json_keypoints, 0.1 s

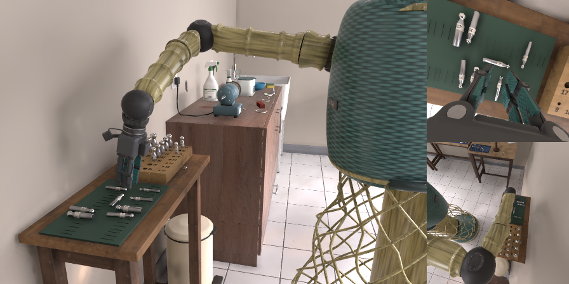R 798 -34 85, 21 -8 -98, -34 -94 0, 31. Camera 631 942 510, -9 -95 -31, -100 9 0
{"arm": {"points": [773.5, -25.0, 201.9, 807.0, -10.2, 84.9, 789.9, -57.9, 84.9]}}

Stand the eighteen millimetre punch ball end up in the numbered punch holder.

{"arm": {"points": [794.4, -4.5, 200.3, 811.0, 16.8, 80.7, 793.9, -30.9, 80.5]}}
